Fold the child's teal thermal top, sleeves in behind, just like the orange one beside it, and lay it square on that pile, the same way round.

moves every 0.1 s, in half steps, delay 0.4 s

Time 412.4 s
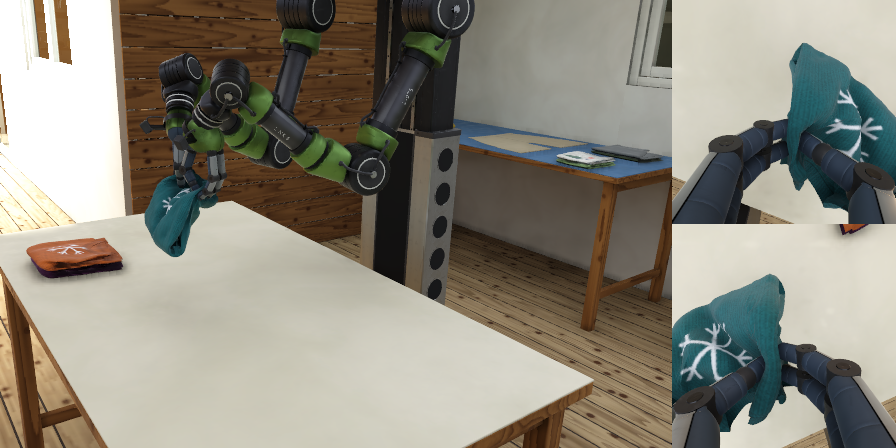C517 R414582595500600500486500599003t500481644i512502646m488501646e456576667 L432582568500600500412500548002t500519643i512500645m488499645e513572592

B498435501
B498438500
B498442500
B498448501
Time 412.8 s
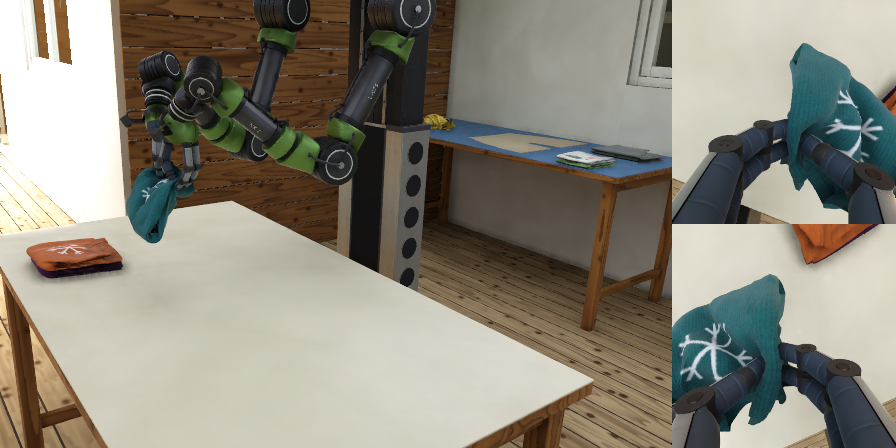C517 R399582613500600501485499599003t500481644i512502646m488501646e443576682 L417582585500600500412500548002t500519643i512500645m488499645e500572607

B498455501
B499463500
B499472500
B500481500
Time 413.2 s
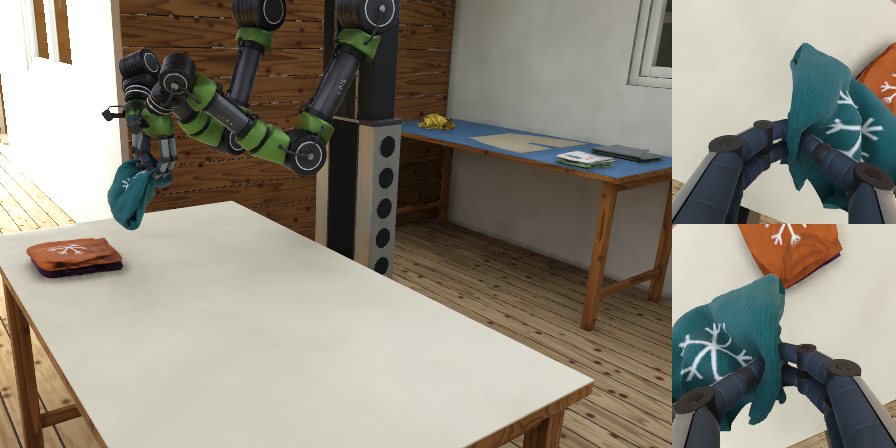C517 R379582635500600500485500599003t500481644i512502646m488501646e422576707 L398582608500600500412500548002t500519643i512500645m488499645e479572632

hold
hold
hold
hold
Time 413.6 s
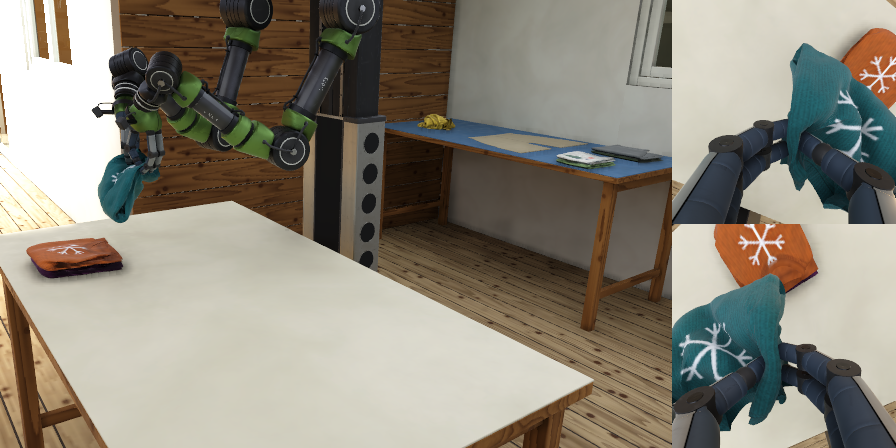C517 R371582645500600500485500599003t500481644i512502646m488501646e413576716 L390582617500600500412500548002t500519643i512500645m488499645e471572642

hold
hold
hold
hold
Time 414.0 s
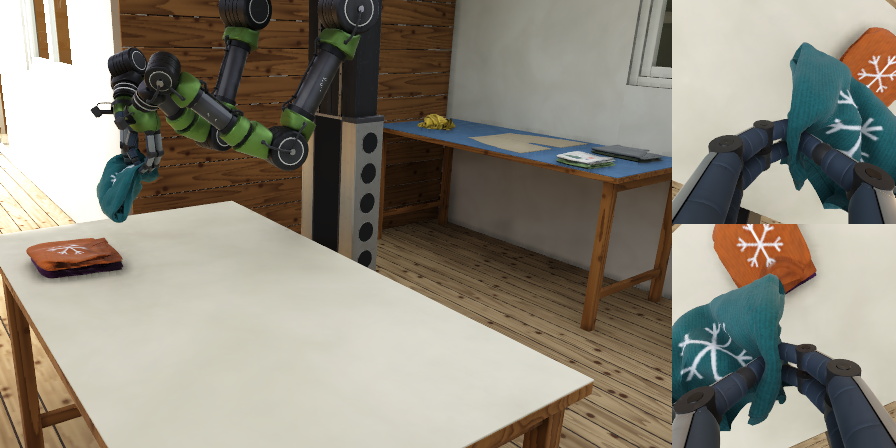C517 R372582644500600501485499599003t500481644i512502646m488501646e413576716 L390582616500600500412500548002t500519643i512500645m488499645e471572642

hold
hold
hold
hold
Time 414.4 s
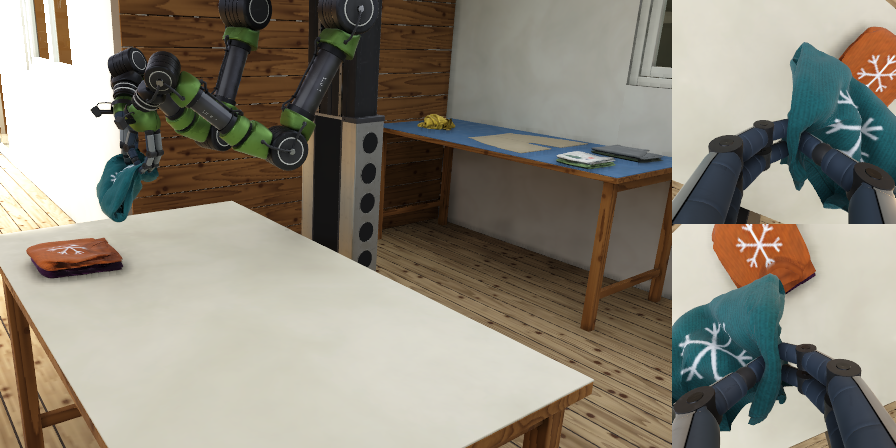C517 R371582645500600500485500599003t500481644i512502646m488501646e413576717 L390582617500600500412500548002t500519643i512500645m488499645e471572642

hold
hold
R492498502 L494498502
R484500503498500502500 L484500503498500502500
R474500504 L474500502
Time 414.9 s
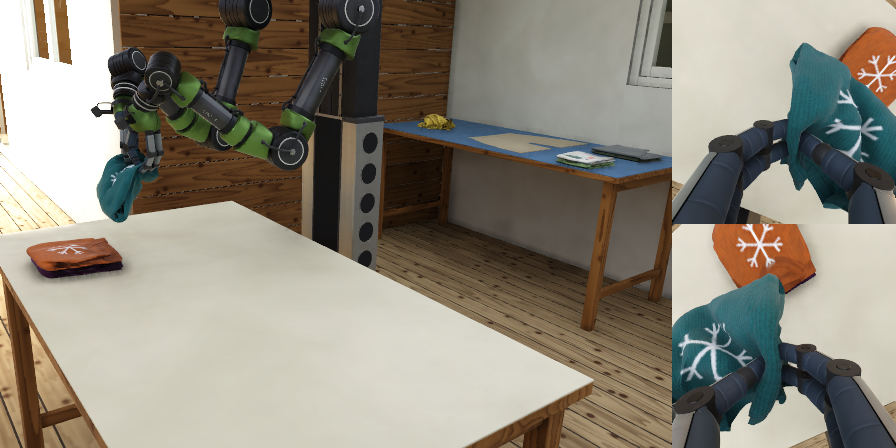C517 R371582644500600500485500599003t500481644i512502646m488501646e413576716 L390582617500600500412500548002t500519643i512500645m488499645e471572642

R466502504496500502500 L466502502498500504500
R460502504496500504500 L460502502496500504500
R454504505 L456504503496500504500
R450506505496500504500 L452506503496500504500
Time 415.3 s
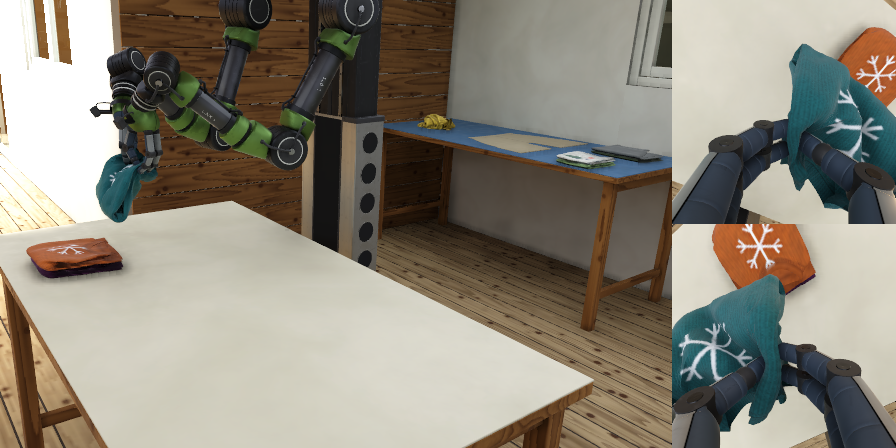C517 R370582645499600500485500599003t500481644i512502646m488501646e412576716 L388582617500600500412500548002t500519643i512500645m488499645e469571642

R448508503496500504500 L450510503496500504500
R446512503494500506500 L446512501496500506500
R444514503494500506500 L444512501494500506500
R442516504494502506500 L444516501494500506500
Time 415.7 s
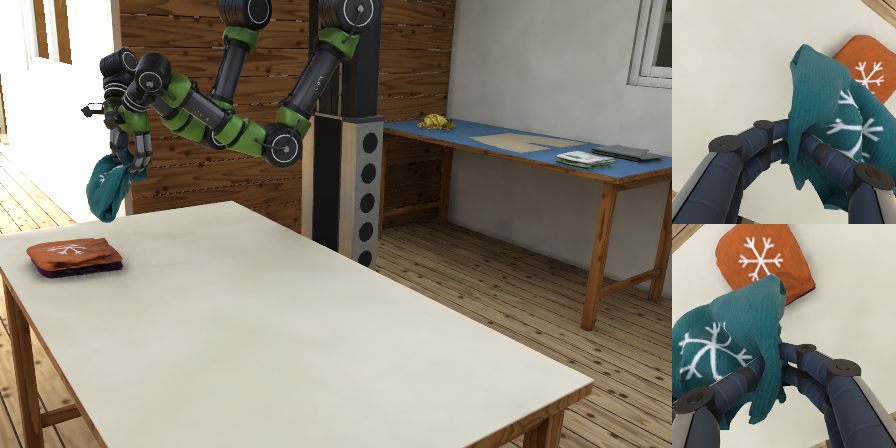C517 R363583645498600498485501599003t500481644i512502646m488501646e409575716 L381583617498600498412499548002t500519643i512500645m488499645e466569642

R444516501494502506500 L446516499494500506500
R446518499494500506500 L448520497494498506500
R448522499494500506500 L448520497495500508500
R450524499494500506500 L450524497495500508500
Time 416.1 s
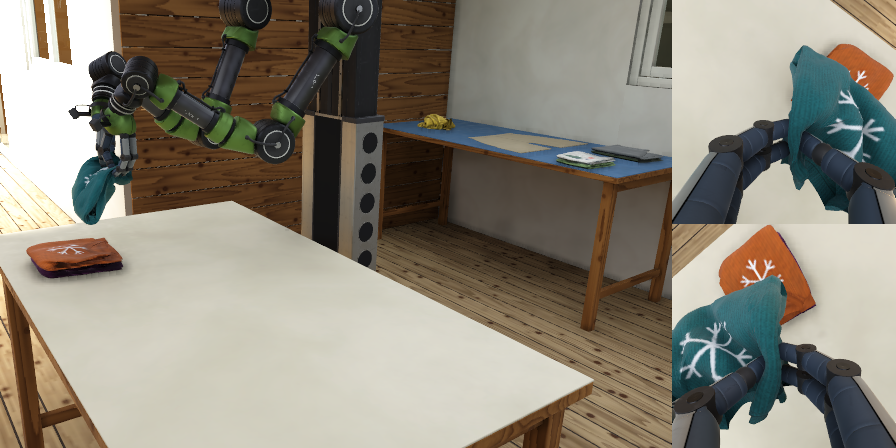C517 R353585646495600496485504599003t500481644i512502646m488501646e406574717 L372585617495600496412498548002t500519643i512500645m488499645e461567642

R452526499494500506500 L454528497494500506500
R454530497494500506500 L458530495494500506500
R458534497496500506500 L460532495494500506500
R462534496496500506500 L464536496496500506500
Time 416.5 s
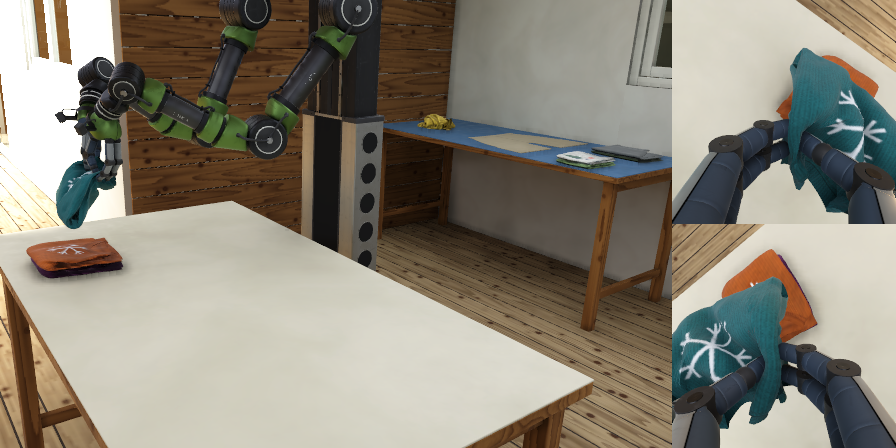C517 R343589645492599493485506599003t500481644i512502646m488501646e404573717 L362589617492599493412496548002t500519643i512500645m488499645e457564642

R466534496496500506500 L466536496496500506500
R470534498494500506500 L470534496496500506500
R474534496 L474532496
R478532497496500504500 L478530495496500504500
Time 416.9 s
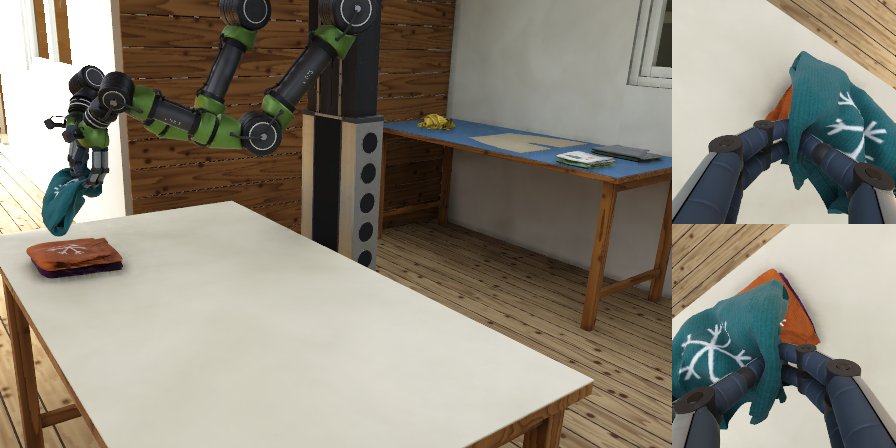C517 R335594645489599490484508598003t500481644i512502646m488501646e402573717 L354594616489599490412495548002t500519643i512500645m488499645e454562642

R480528497496500504500 L482526495496500504500
R484522497 L486522495496500504500
R488518497 L490518497
R494510498498502502500 L496512498
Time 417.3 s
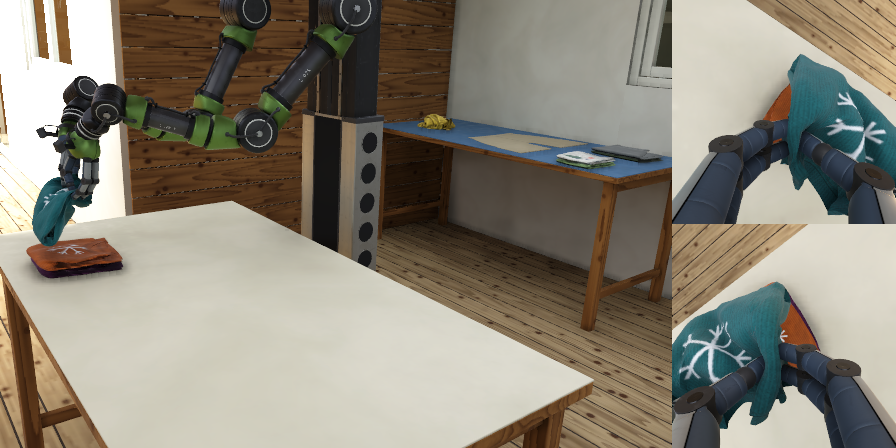C517 R330600644486598488484510598003t500481644i512502646m488501646e401573718 L349600616487598488412494548002t500519643i512500645m488499645e453561642

hold
hold
hold
R504498500
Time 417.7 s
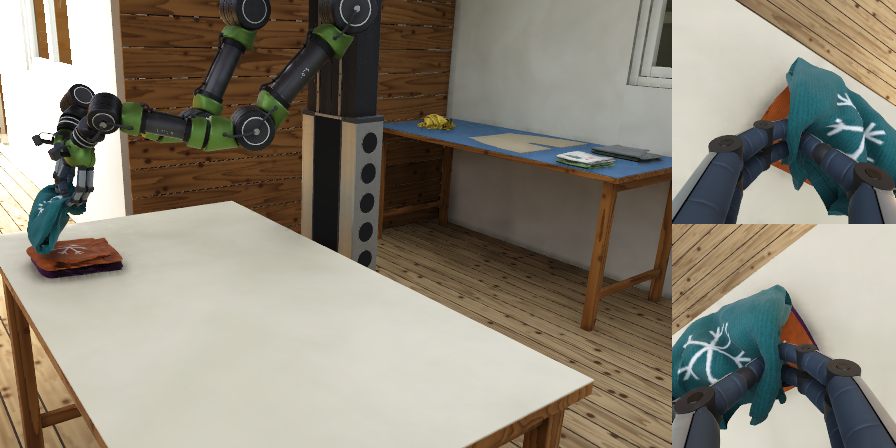C517 R326605643485598486484511598003t500481644i512502646m488501646e400572718 L345604615485598487412493548002t500519643i512500645m488499645e451560641

hold
hold
R504498500
hold
hold
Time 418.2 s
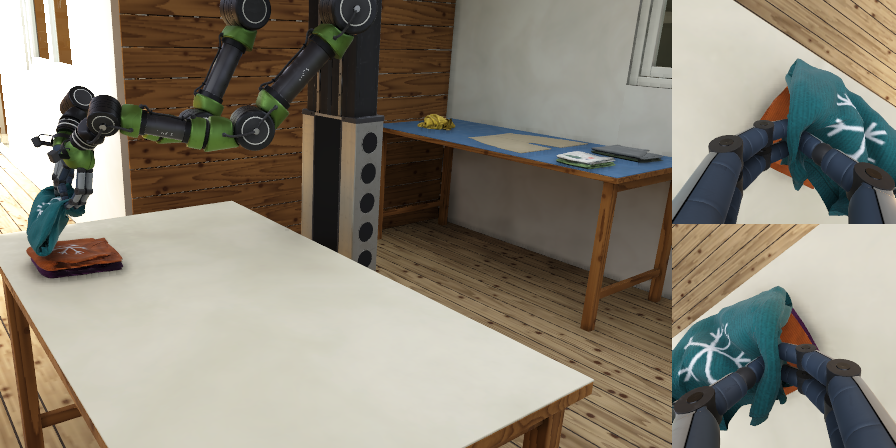C517 R326605643484598486485512598003t500481644i512502646m488501646e400573718 L345605615485598486413493548002t500519643i512500645m488499645e451560642

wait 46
L502498500
R502500500 L500500500
R500502498 L500504500
R500504498 L500506498
R498506498 L498508498
R500510498 L498508498
R500512500500498500500 L500510498
R500512500 L500512500498500502500
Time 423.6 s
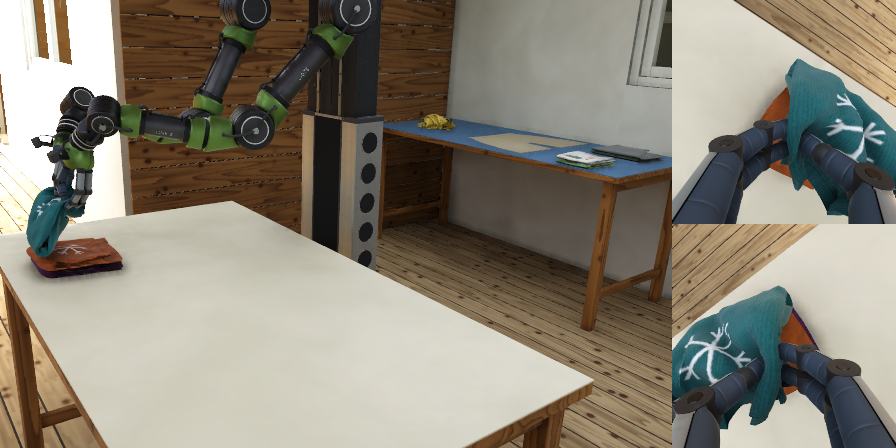C517 R326605643484598486485512598003t500481644i512502646m488501646e400573718 L345605615485598487412493548002t500519643i512500645m488499645e451560641

R500512500 L502514500
R500514500 L502516500
R502516500 L504516500500500500500
R508518503502500500500 L508518503
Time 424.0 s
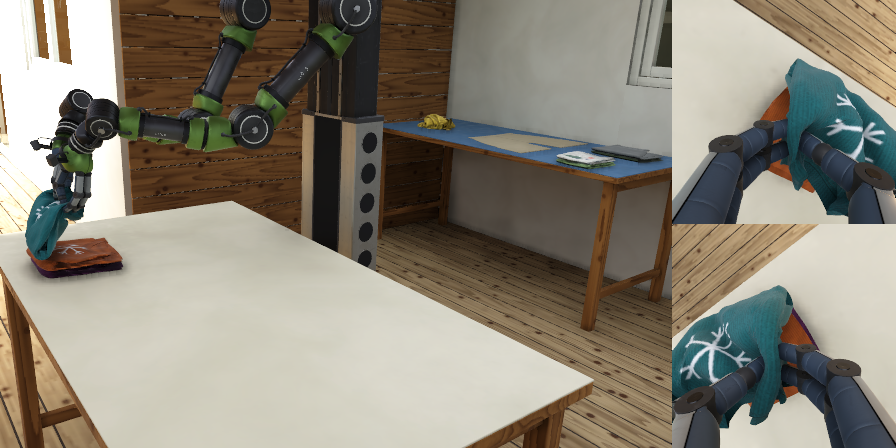C517 R325608643485598486484511598003t500481644i512502646m488501646e400572718 L344608614485598487413493548002t500519643i512500645m488499645e450559641

R512518507502500498500 L512518507502500498500
R521520511 L519520513
R525520514502500498500 L525520514502500498500
R527522518502500498500 L529522516502500498500
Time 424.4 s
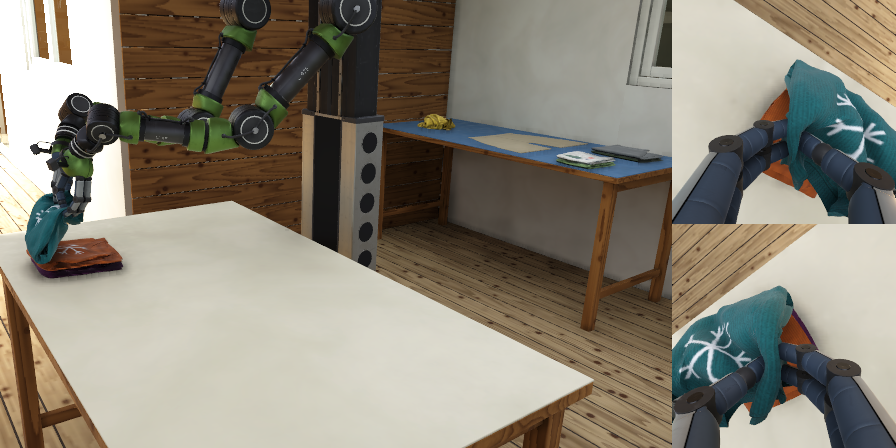C517 R325610643485598486484511598003t500481644i512502646m488501646e400572718 L344610614484598486413493548002t500519643i512500645m488499645e450559641

R527522518504500498500 L529522516504500498500
R527526518504500496500 L527526516504500496500
R525528514504500496500 L523528515504500496500
R523530515506500494500 L523530515506500494500
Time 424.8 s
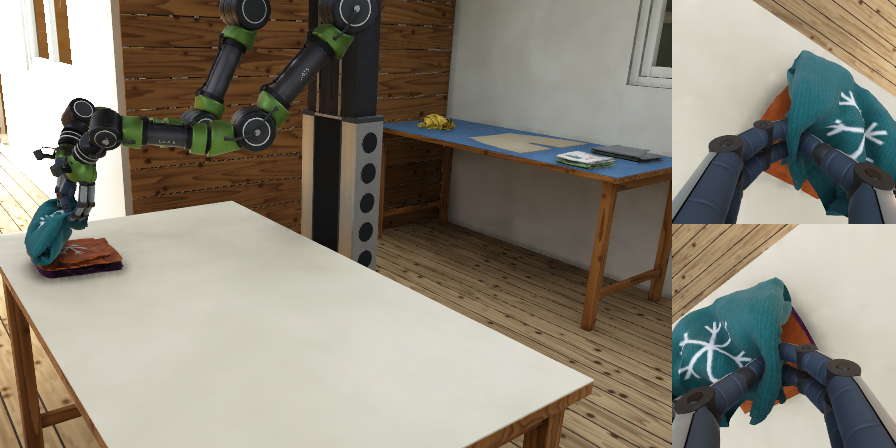C517 R327614644486598487484511598003t500481644i512502646m488501646e402573719 L346614616485598487412493548002t500519643i512500645m488499645e452561642

R521532515506500494500 L523532513506500494500
R519532513506502494500 L521532511506500494500
R517530513506502496500 L519532511506500496500
R515528511506500496500 L517528509506500496500
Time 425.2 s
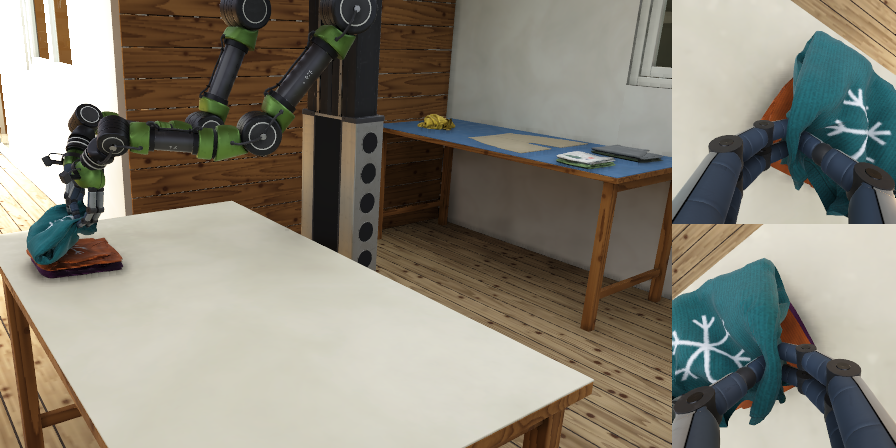C517 R332619647488599489484509598003t500481644i512502646m488501646e406575722 L351619619488599489412495548002t500519643i512500645m488499645e456564644

R515526509506500496500 L514526507506500496500
R512524507504500494500 L514524505506500494500
R510524505504500494500 L512524505506500494500
R508522505504500494500 L510522503
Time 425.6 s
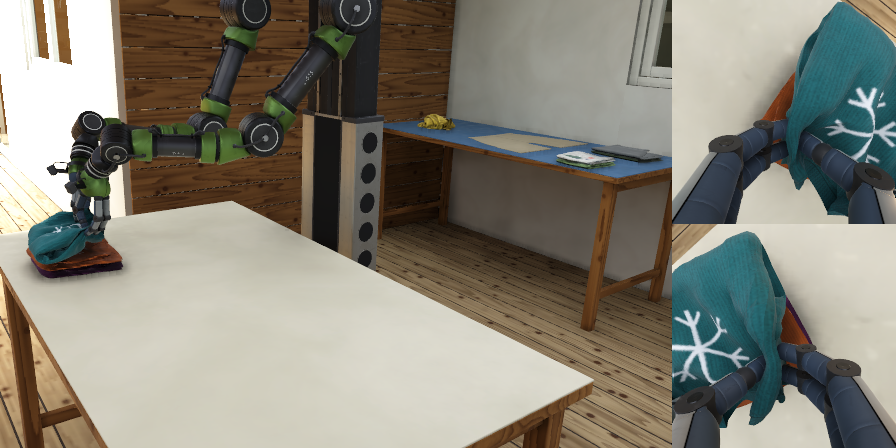C517 R335624650492599493485506599003t500481644i512502646m488501646e407576722 L354625621491599492412496548002t500519643i512500645m488499645e457564644

R506520506506500496500 L508520503504500496500
R506518506506500496500 L508518501504500496500
R506516504 L506516502504500496500
R504514502504500496500 L506516502504500496500
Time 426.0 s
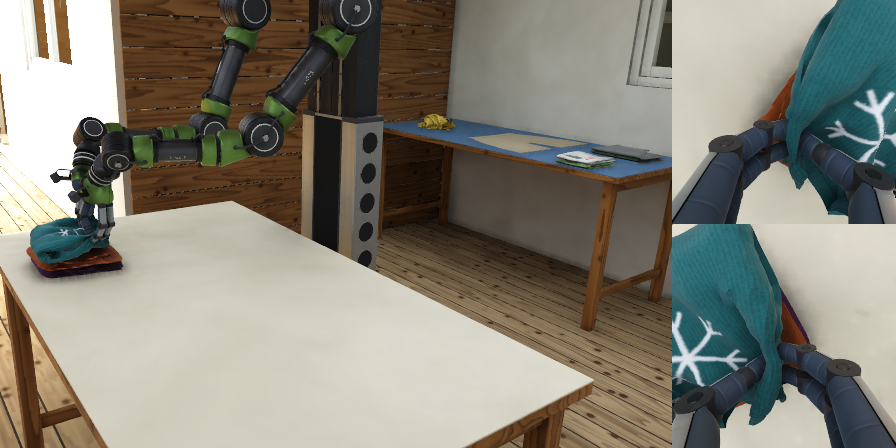C517 R337628651495600495485504599003t500481644i512502646m488501646e407576722 L356629621495600495412497547002t500519643i512500645m488499645e456564643

R504514502 L506514502
R504512502 L504512500502500498500
R504512502502500498500 L504510500502500498500
R504510502 L504508500
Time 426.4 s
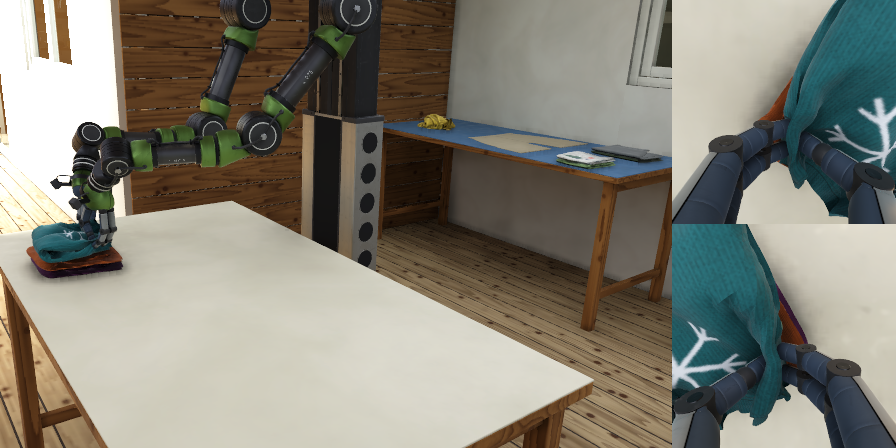C517 R337632652498600498484502599003t500481644i512502646m488501646e406575721 L357633622497600498412499547002t500519643i512500645m488499645e455563643

R502508502502500498500 L504506500502500498500
hold
L502502500
hold
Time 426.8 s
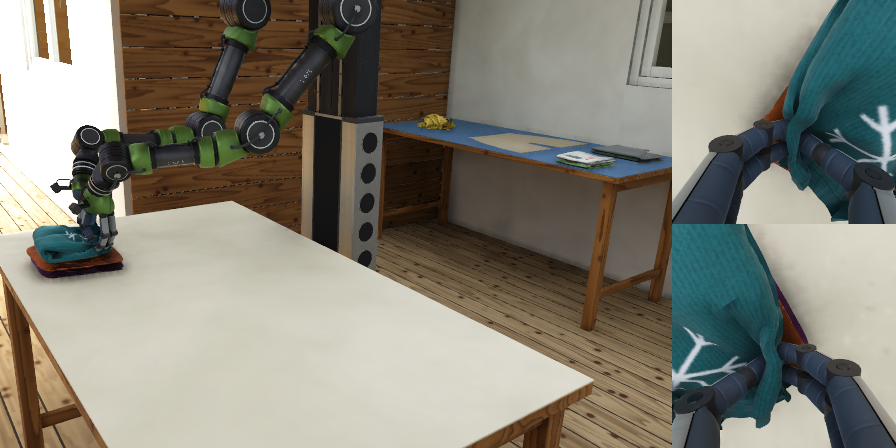C517 R338634652499600499484501599003t500481644i512502646m488501646e405575721 L357635622499600499412500547002t500519643i512500645m488499645e454562642

hold
hold
hold
hold
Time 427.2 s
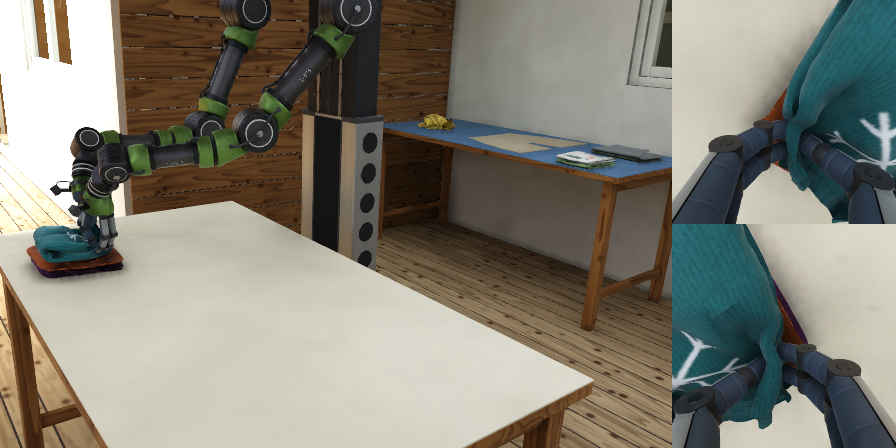C517 R338635652500600500484500599003t500481644i512502646m488501646e405575721 L357636622500600500412500547002t500519643i512500645m488499645e453561642

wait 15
Rt500521491 Lt500480492
Rt500515494i500493495m500492494 Lt500486495i500506496m500507495
Rt500501500i500512500m500511500 L504498500t500499500i500487501m500488500
Rt500490502i500522501m500524501 Lt500510502i500475502m500478501
Rt500487502i500521501m500522501 Lt500514502i500476501m500473501
Rt500486502i500521501m500522500 Lt500515502i500479501m500478501
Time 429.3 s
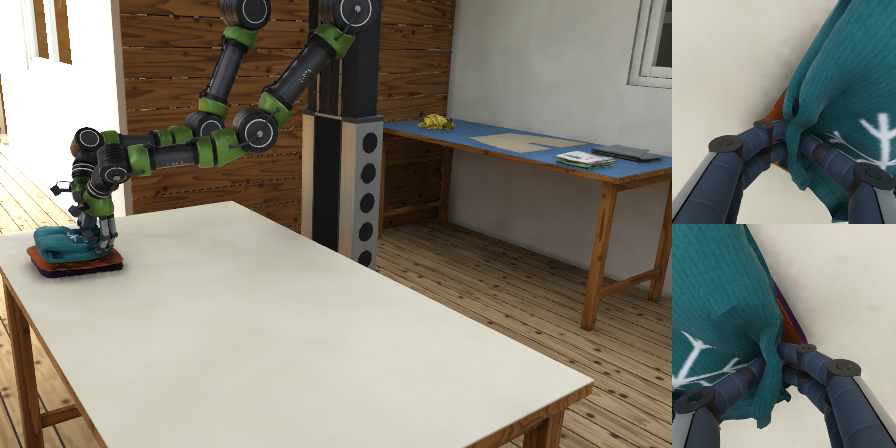C517 R338635652500600500484500599004t500481644i512502646m488502646e405575721 L357636622500600500412500547003t500519643i512500645m488499645e453561642

Rt500490501i500512500m500511500 Lt500510501i500489500m500488500
Rt500493501i500506500 Lt500507501m500496500
Rm500501500
R502498502 Lt500502500
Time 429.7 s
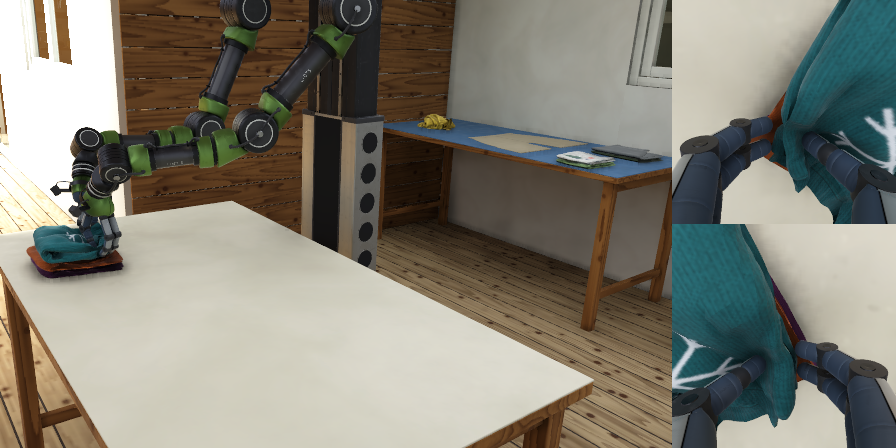C517 R338635652500600500484500599032t500473645i512521646m488522647e405575721 L357636622500600500412500547033t500528645i512478646m488477646e453561642

Rt500499500 L504498500t500500501
R500498504t500500499 L506498498t500499500
R500498504t500501499 Lt500498500
R500498506t500502500 L506498498t500498500
R500498506t500502500 L508496498t500497500
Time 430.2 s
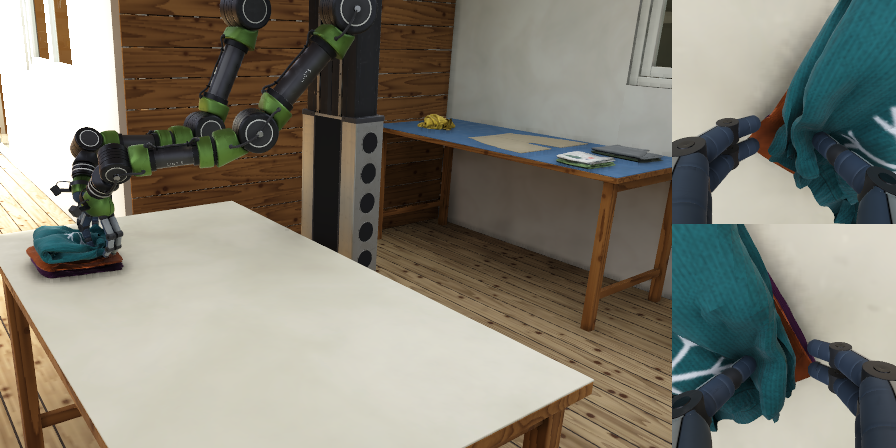C517 R338635652500600500484500599047t500465646i512530647m488530647e405575721 L357636622500600500412500547048t500535646i512470647m488470646e453561642

R500496506t500502500 L508496496
R500496506t500502500 L508496496t500498499
R500496506t500502500 L508496496t500498499
R500498508t500502500 L508498496
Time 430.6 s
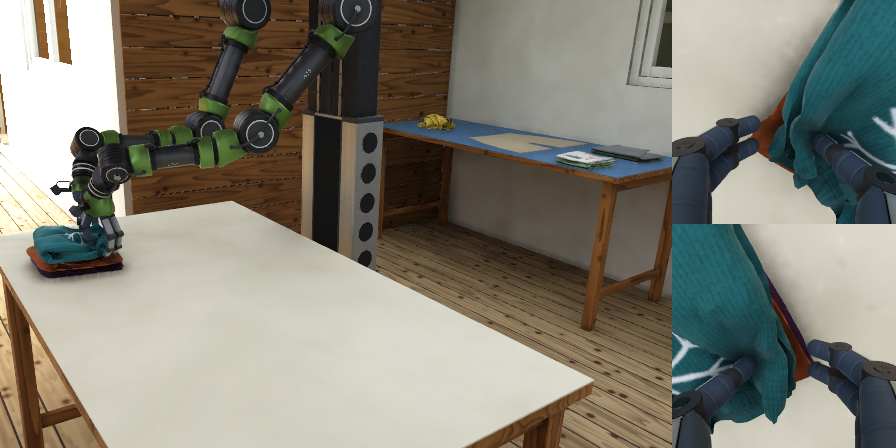C517 R337635653500600500484500599046t500467645i512530647m488530647e405575721 L358635621500600500412500547047t500533646i512470647m488470646e454562642

R499496508 L508498496
R499496508 L510496495t500499500
R499494510t500501500 L510494495
R499494510 L512494493
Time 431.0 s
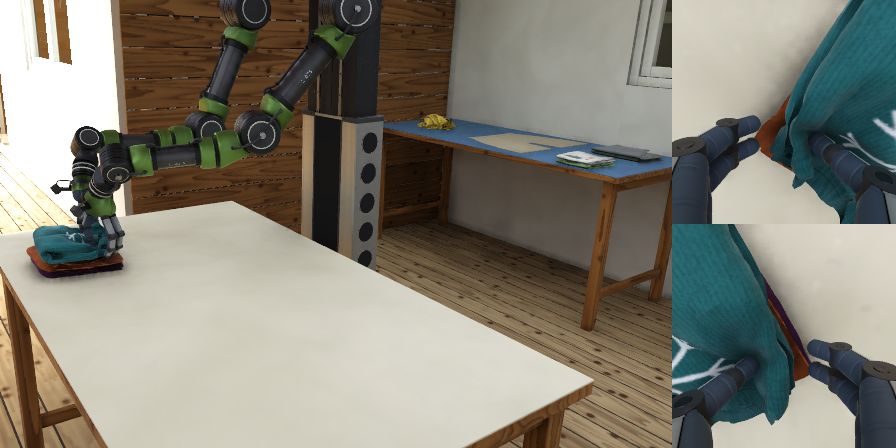C517 R337635654500600500485500599044t500469645i512530647m488530647e405575722 L359635621500600500412500547044t500531645i512470647m488470646e455563641

R499494512 L511494491
R499494512 L511494491
R499492514 L511492491
R499492514 L513490491
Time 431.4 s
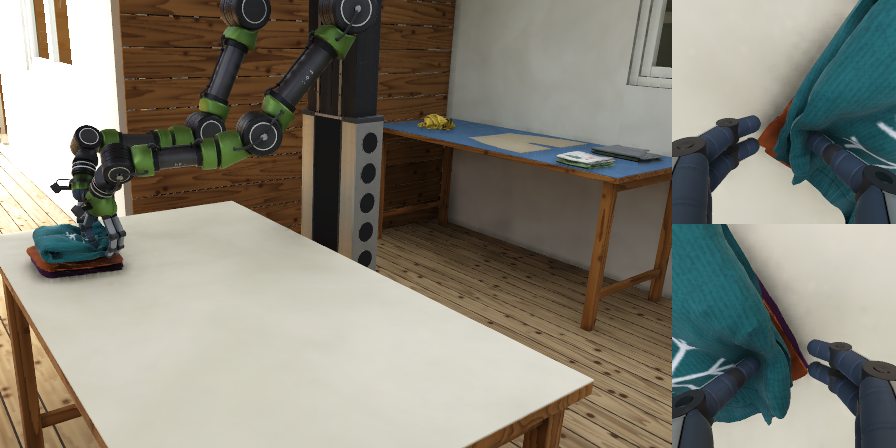C517 R336634656500600500484500599043t500469645i512530647m488530647e405575722 L360635620500600500412500547043t500530645i512470647m488470646e456563641

R497490514 L513490491
R497490514 L515490491t500500501
R497490516 L515490491
R497490518 L517490489t500501500
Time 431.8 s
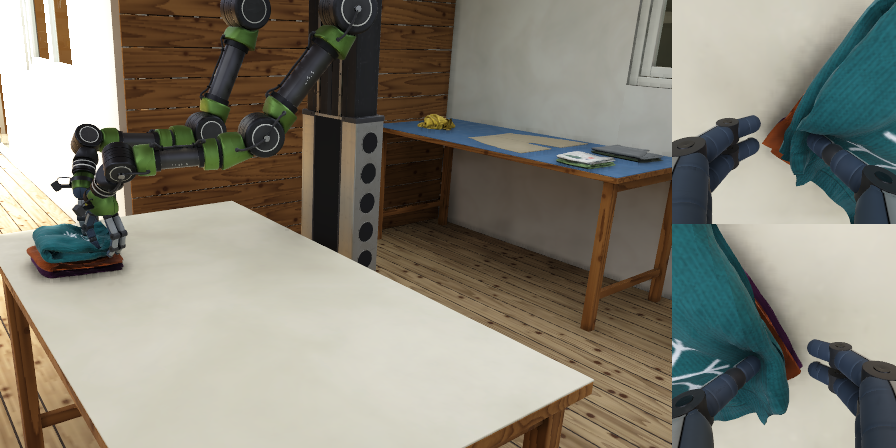C517 R336633658500600500485500599043t500469645i512530647m488530647e405576723 L362634618500600500412500547043t500530645i512470647m488470646e457564641

R497488518 L517488489
R497486518 L515486489
R495484516 L515484489
R495482514t500502500 L513482489t500498499
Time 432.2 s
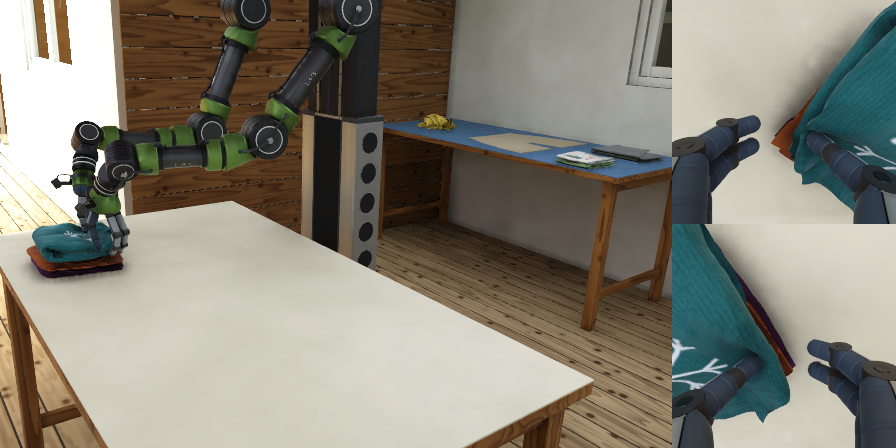C517 R335632660500600500484500599043t500469645i512530647m488530647e406576724 L364632616500600500412500547044t500531646i512470647m488470646e459565641

R495478512 L513480487
R495476510t500504500 L511476487t500495499
R493472508t500505499 L511472487
R491468509t500507499 L509468487t500493499
